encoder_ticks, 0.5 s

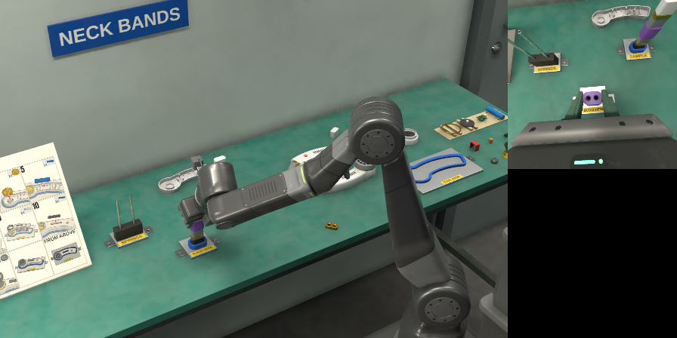R joints -54 30 88 -37 48 76, 512 359 884, 55 -1 -84, -1 -100 0, 33. Torso joints 271. Base. Camera -733 936 1974, 71 -42 -57, -51 -86 0
1437,2388,3049,1625,2590,2914,33,271,0,0,2048

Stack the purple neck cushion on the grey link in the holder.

1439,2391,3049,1629,2585,2913,50,271,0,0,2048
